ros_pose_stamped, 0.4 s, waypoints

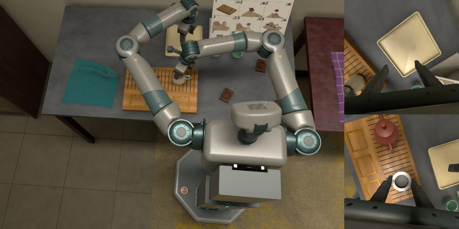R 445 276 935, 9 19 -98, 91 -42 0, 56. L 653 249 922, 0 0 -100, 90 -43 0, 80. Base. Camera -226 232 2264, 32 4 -95, 8 -100 -2
right_pose: {position: {x: 0.4449, y: 0.2763, z: 0.9353}, orientation: {x: -0.838, y: -0.535, z: -0.091, w: 0.057}}
right_gripper: {position: 0.0560}
left_pose: {position: {x: 0.6534, y: 0.2493, z: 0.9221}, orientation: {x: 0.846, y: 0.534, z: 0.002, w: 0.001}}
left_gripper: {position: 0.0803}
base: {forward: 0.0000, left: 0.0000, turn_left: 0.000}

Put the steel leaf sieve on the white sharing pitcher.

right_pose: {position: {x: 0.4451, y: 0.2758, z: 0.9247}, orientation: {x: -0.838, y: -0.535, z: -0.091, w: 0.056}}
right_gripper: {position: 0.0439}
left_pose: {position: {x: 0.6533, y: 0.2491, z: 0.9222}, orientation: {x: 0.846, y: 0.534, z: 0.002, w: 0.001}}
base: {forward: 0.0001, left: -0.0001, turn_left: 0.000}
